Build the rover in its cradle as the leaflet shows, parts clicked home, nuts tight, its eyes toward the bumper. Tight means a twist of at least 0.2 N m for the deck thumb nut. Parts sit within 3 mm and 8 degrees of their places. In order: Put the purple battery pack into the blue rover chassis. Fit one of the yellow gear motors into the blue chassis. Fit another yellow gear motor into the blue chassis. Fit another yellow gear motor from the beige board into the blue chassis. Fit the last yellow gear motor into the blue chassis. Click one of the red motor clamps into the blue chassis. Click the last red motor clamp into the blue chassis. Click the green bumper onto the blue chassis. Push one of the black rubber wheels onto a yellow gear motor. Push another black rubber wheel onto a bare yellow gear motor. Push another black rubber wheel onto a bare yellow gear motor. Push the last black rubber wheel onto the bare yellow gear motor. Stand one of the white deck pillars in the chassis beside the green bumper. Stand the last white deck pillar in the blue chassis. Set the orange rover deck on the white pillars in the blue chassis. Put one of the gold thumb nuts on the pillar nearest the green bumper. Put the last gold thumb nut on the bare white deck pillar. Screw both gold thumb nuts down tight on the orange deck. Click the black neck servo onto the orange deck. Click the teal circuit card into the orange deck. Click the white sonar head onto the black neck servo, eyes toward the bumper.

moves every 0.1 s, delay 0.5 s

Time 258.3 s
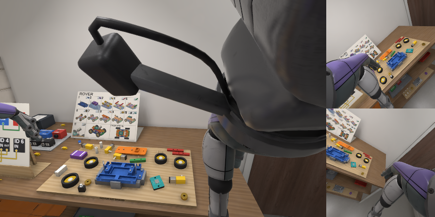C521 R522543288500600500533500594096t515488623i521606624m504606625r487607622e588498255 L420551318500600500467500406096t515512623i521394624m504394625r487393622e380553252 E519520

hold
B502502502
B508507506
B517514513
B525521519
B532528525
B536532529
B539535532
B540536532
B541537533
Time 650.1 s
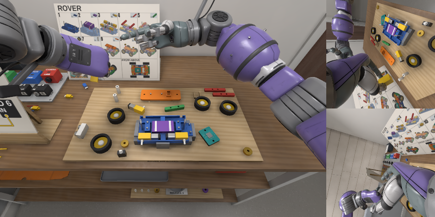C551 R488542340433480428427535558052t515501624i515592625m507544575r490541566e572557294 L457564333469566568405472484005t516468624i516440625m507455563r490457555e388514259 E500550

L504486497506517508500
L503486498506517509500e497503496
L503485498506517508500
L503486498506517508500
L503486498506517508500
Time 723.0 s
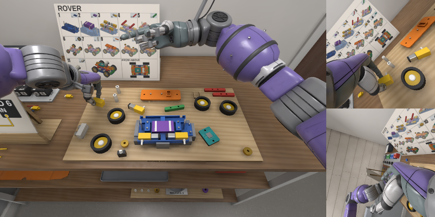C551 R487543340433480428427535558052t515501624i515592625m507544575r490541566e572557294 L446595338483599501476496403004t515468624i517440625m507456566r490459558e393520269 E500550

L506485496504517508500
L506485496505518508500
L506485497505518508500
L506485497506517508500e497500495
L506486496506517508500
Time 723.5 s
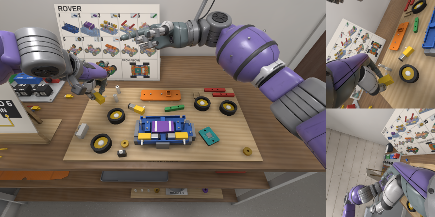C551 R487543340433480428427535558052t515501624i515592625m507544575r490541566e572557294 L449588337469595509447491415005t515468624i517440625m507456563r490457556e393517269 E500550

L505486496506517508500
L505485496506517508500
L505486496506517509500
L505486496506517509500
L505486497506517508500e495502493
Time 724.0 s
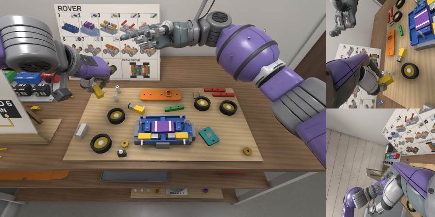C551 R487543340433480428427535558052t515501624i515592625m507544575r490541566e572557294 L452579335462588530425489435005t517468624i517440625m507456563r489457556e392515266 E500550

L505485497505517508500e494504493
L504486496505517508500e496500493
L504486496506517508500
L504487497506516508500
L503492498503510505500
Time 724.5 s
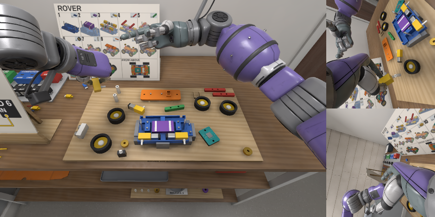C551 R487542340433480428427535558052t515501624i515592625m507544575r490541566e572557294 L455572334461578549411483457005t517468624i517440625m507456563r489457556e390513263 E500550

L501497500501504502500
hold
hold
L501494498502507503500
L503488497505514507500e496506495
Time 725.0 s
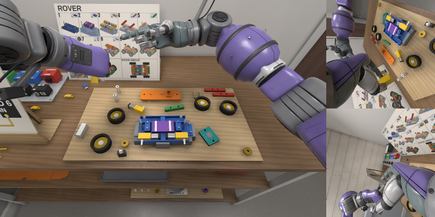C550 R487543340433480428427535558052t515501624i515592625m507544575r490541566e572557294 L457564333468567567405473482005t517468624i517440625m507456563r489457556e388513259 E500550

L504485496506517508500e495508494
L504487497506517508500e496503494
L504485498506517508500
L503486497506517509500
L503485497506517509500
